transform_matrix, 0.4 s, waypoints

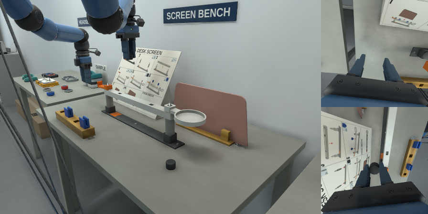R 575 12 271, 0 -1 -100, -99 13 0, 28. L 625 338 128, 0 0 -100, -43 -90 0, 53. Base. Camera -246 -577 387, 83 45 -33, 47 -88 -2
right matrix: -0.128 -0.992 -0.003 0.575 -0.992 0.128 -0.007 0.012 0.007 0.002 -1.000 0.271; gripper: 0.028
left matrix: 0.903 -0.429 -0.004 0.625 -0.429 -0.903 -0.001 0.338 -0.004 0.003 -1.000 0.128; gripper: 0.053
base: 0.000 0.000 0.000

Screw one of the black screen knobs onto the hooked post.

right matrix: 0.543 -0.840 -0.002 0.562 -0.840 -0.543 -0.001 0.058 0.000 0.002 -1.000 0.246; gripper: 0.018
left matrix: 0.900 -0.437 -0.001 0.625 -0.437 -0.900 0.002 0.338 -0.002 -0.001 -1.000 0.128
base: 0.001 0.000 0.000
